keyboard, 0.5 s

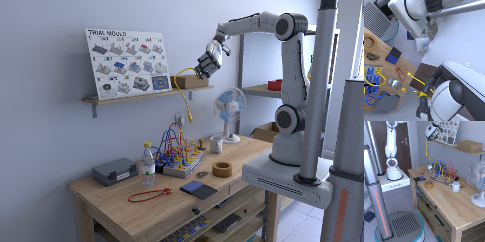R 73 119 1362, -76 65 4, 24 33 -91, 0, tips 25 51 154, 26 79 158, 9 64 88, -15 61 79, -32 60 72. Base. Camera 641, 0 25 97, 100 0 0

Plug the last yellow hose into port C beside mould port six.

> d74 f7 w88 i6 q1 l1
